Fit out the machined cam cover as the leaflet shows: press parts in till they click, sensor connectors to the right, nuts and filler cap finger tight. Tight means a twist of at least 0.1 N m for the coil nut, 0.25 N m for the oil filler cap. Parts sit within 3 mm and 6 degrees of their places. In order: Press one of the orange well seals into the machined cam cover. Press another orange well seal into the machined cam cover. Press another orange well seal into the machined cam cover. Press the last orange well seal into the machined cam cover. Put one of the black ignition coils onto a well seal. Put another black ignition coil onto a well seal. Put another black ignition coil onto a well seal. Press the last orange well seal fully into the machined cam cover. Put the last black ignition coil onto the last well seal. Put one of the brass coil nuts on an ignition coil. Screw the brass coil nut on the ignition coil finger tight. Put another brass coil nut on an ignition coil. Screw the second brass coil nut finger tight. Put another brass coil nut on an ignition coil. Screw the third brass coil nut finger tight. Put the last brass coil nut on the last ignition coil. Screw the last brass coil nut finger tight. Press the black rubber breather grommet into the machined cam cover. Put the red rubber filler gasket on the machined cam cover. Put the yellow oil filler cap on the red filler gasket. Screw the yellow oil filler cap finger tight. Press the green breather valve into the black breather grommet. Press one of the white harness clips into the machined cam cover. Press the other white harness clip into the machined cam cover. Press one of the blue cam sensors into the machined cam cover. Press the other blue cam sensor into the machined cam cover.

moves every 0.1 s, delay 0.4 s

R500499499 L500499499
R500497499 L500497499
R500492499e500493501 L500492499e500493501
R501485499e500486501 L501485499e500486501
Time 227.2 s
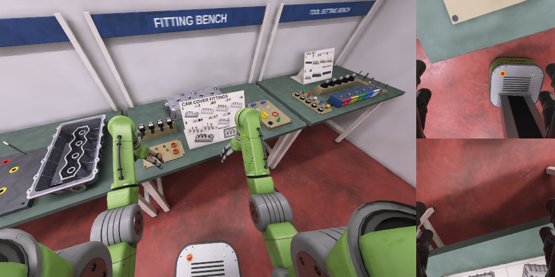C548 R533650347500600500400500495126t518426647i518574647m482574647r482426647e540614275 L420649338500600500600500505126t518574647i518426647m482426647r482574647e437609265 E496548

R501478499e500479501 L501478498e500480501
R501474498e500476501 L500474498e500477501
R500475498e500477501 L500475499e500477501
R500478499e500479501 L500478499e500478501
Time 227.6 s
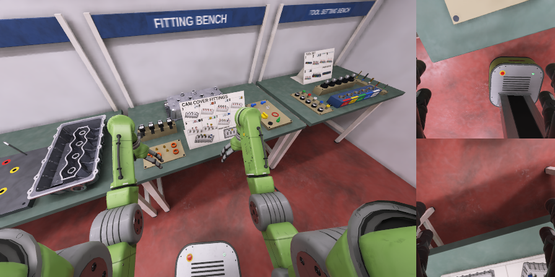C548 R532649347500600500400500495126t518426647i518574647m482574647r482426647e540614275 L420648338500600500600500505126t518574647i518426647m482426647r482574647e437609265 E496548

R500478500e500479501 L500478499e500479501
R500478499e500478501 L500478499e500479501
R500478499e500479501 L501479499e500479501
R501479499e500480501 L501480499e500480501
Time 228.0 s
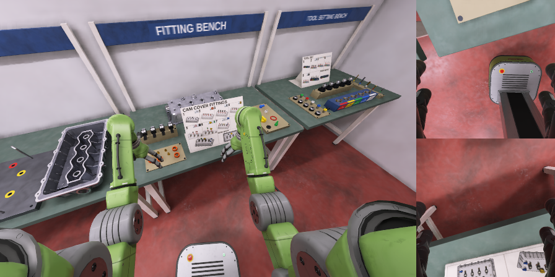C548 R533648347500600500400500495126t518426647i518574647m482574647r482426647e540614275 L420648338500600500600500505126t518574647i518426647m482426647r482574647e437609266 E496548

R501479499e500480501 L500479499e500480501
R500482498e500483501 L500481499e500481500
R500488499e500488500 L500488499e501486499
hold
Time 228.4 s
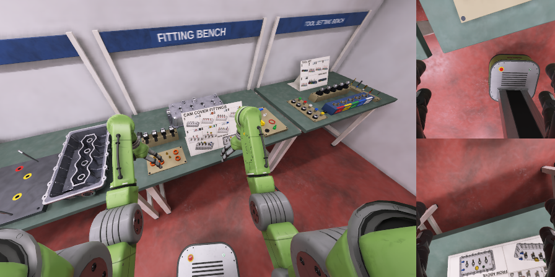C548 R533648347500600500400500495126t518426647i518574647m482574647r482426647e540614275 L420648337500600500600500505126t518574647i518426647m482426647r482574647e437609266 E496548

Re500500501 L501499499e500499500
Le500500501
hold
hold
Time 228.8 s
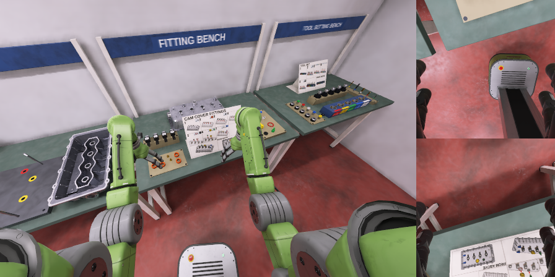C548 R533649347500600500400500495126t518426647i518574647m482574647r482426647e540614275 L420649338500600500600500505126t518574647i518426647m482426647r482574647e437608266 E496548

R511499495500501500500 L492498494500512500500t500496500i500504500m500504500r500496500
R524499491500502500500e508496491 L483498489500526500500t500490500i500510500m500510500r500490500
R536499488500503500500e511496487 L477498485500535500500t500488500i500512500m500512500r500488500
R545499485500504500500 L473497483500540500500t500490500i500511500m500511500r500489500
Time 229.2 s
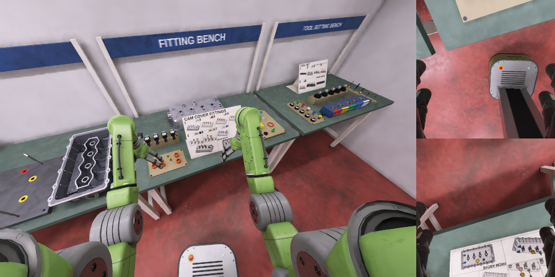C548 R533649347500600500400500495126t518426647i518574647m482574647r482426647e540614275 L420649338500600500600500505126t518574647i518426647m482426647r482574647e437608265 E496548

R549500484500505500500 L472498483500542500500t500493500i500511500m500511500r500489500
R551500484500505499500 L472499484500543500500t500495500i500511500m500511500r500489500
R551501485500505499500 L472499484500543500500t500495500i500511500m500511500r500489500
R550501485500505499500 L471500484500543500500t500494500i500511500m500511500r500489500
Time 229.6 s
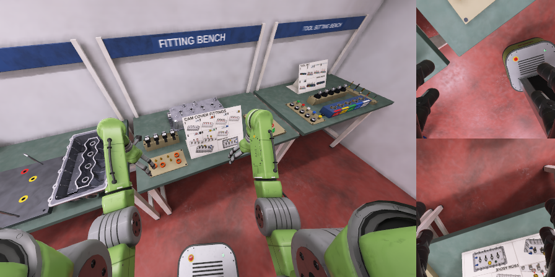C548 R544649343500600500400500498126t518426647i518574647m482574647r482426647e543613271 L412648333500600500593500464109t518563647i518437647m482437647r482563647e436610264 E496548

R550502483500505499500 L471500484500543501500t500493500i500504500m500504500r500496500
R549502481499505499500 L472500483500543501500t500492500i500504500m500504500r500496500
R549503478499505499500 L472502483499543500500t500491500i500504500m500504500r500496500
R547504476500505499500 L472503483499543500500t500501500
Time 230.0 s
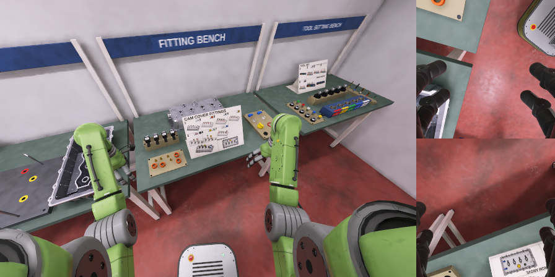C548 R567649336499600501400499506126t518426647i518574647m482574647r482426647e548613266 L399648327501600500552500414089t518555647i518450647m482450647r482550647e432613263 E496548

R545504473500505499500 L472503483500544501500t500492500i500518498m500518498r500482498
R544505470500505499500 L472503484501544501500t500499500i500501500m500501500r500499500
R541506467500505499500 L472505484500543501500t500496500
R537507463499505499500 L471505483500543501500i500493500m500493500r500507500
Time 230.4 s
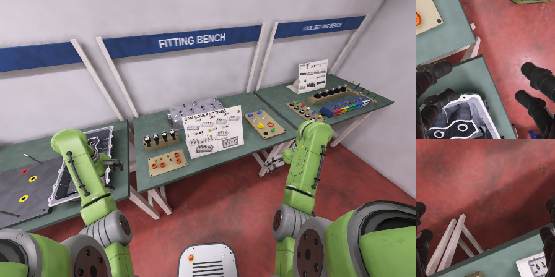C548 R588651328500600500401499514126t518426647i518574647m482574647r482426647e553613264 L386649320501600500488500401073t518545647i518456647m482456647r482544647e428614261 E496548

R533507460499505499500 L471506483500543500500i500497500m500497500r500503500
R529508457500505499500 L472507484500543500500
R523509454500505500500e499510485 L472507484500543501500e493504501
R518509451499504500500 L473507484500542501500
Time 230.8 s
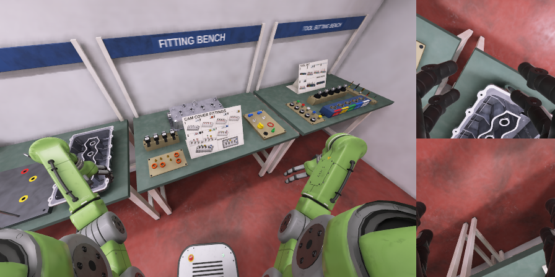C548 R607653314500600501402500521126t518426647i518574647m482574647r482426647e557614260 L373651313501600500429500429067t518543647i518460647m482460647r482540647e423616261 E496548

R512510449499504499500 L476506486500536501500
R505511449499505499500 L481504489500528501500
R497511450499505500500 L490502493500515501500
R491510454499504500500
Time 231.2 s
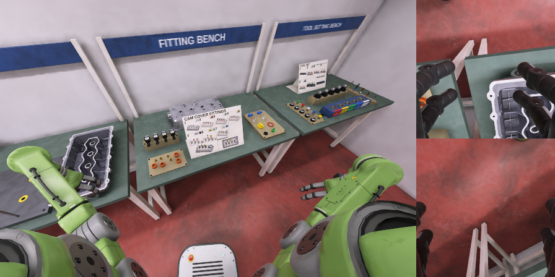C548 R618657294499600501404499528126t518426647i518574647m482574647r482426647e558617254 L361654307501600500401501487068t518542647i518458647m482458647r482542647e417617261 E496548

R490509463499504500500
R492507475
R495503487499501500500 L501499500500500500500
hold
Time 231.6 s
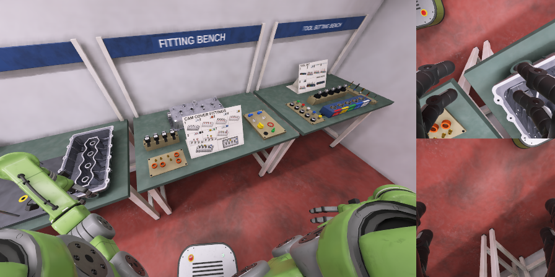C548 R619661273500600501406500535126t518426647i518574647m482574647r482426647e552620247 L354656303500600499402501521068t518542647i518458647m482458647r482542647e412620261 E496548

hold
L501499499
hold
hold
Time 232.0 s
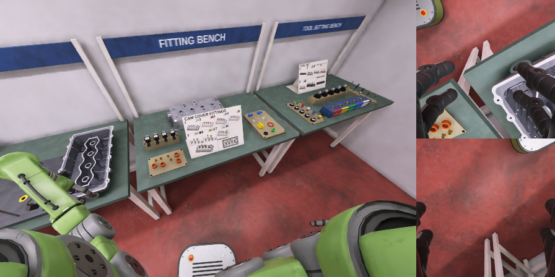C548 R616663264501600501407500538126t518426647i518574647m482574647r482426647e544621244 L354656303500600499402500521068t518542647i518458647m482458647r482542647e412620261 E496548

R501500498 L501499498
hold
hold
R501500499 L501499499
hold
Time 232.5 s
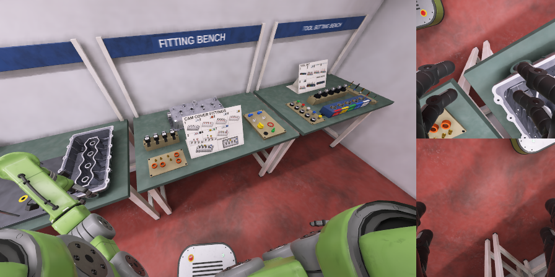C548 R616663264500600500407500538126t518426647i518574647m482574647r482426647e544621243 L354656303500600499402500521068t518542647i518458647m482458647r482542647e412620261 E496548

hold
B501499500
B503496502
B506492504
B510488506
R503502501 B514484508
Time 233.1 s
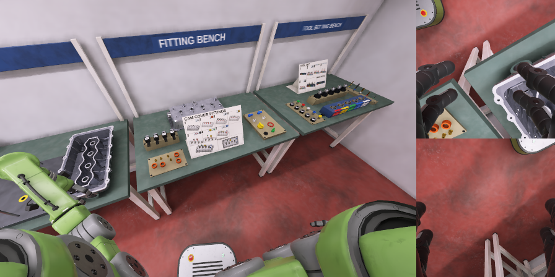C548 R616664263500600500407500538126t518426647i518574647m482574647r482426647e544621243 L354656303500600499402500521068t518542647i518458647m482458647r482542647e412620261 E496548

B518480510
B521476512
B523473514
B526469516
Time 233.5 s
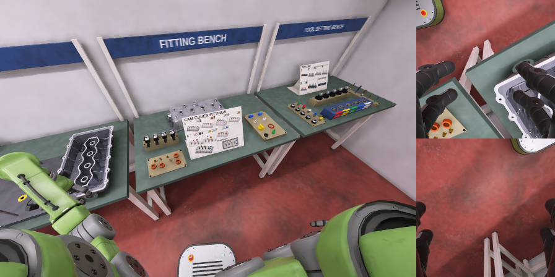C548 R616663264501600500407500538126t518426647i518574647m482574647r482426647e545621244 L355656304500600500402500521068t518542647i518458647m482458647r482542647e413620262 E496548

B530466518
B533463519
B535460520
B537457522
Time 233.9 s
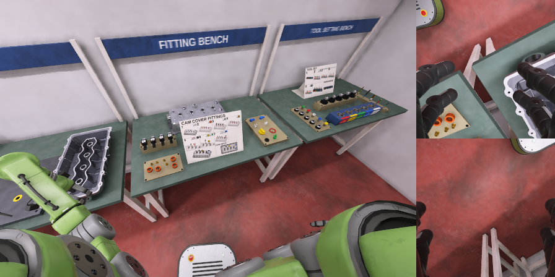C548 R616664263500600500407500538126t518426647i518574647m482574647r482426647e543621242 L354656303500600499402500521068t518542647i518458647m482458647r482542647e411620260 E496548

B539455523
B541453524
B544450525
B545449526
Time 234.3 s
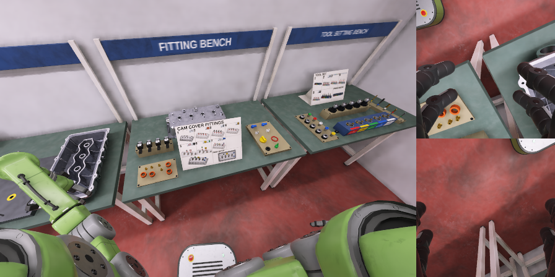C548 R616663264501600500407500538126t518426647i518574647m482574647r482426647e543621241 L354656303500600499402500521068t518542647i518458647m482458647r482542647e411620260 E496548

B546448527
B547447527
B548445528
B548445528
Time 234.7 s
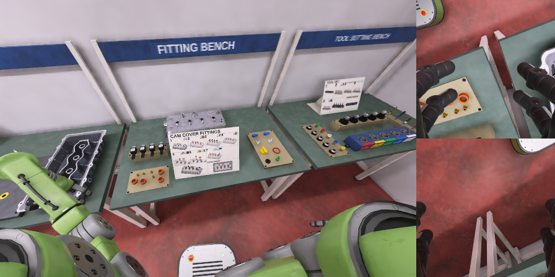C548 R616663264500600500407500538126t518426647i518574647m482574647r482426647e542621241 L354656303500600500402500521068t518542647i518458647m482458647r482542647e410620260 E496548

B548446528
B548446528
B548446528
B547446527
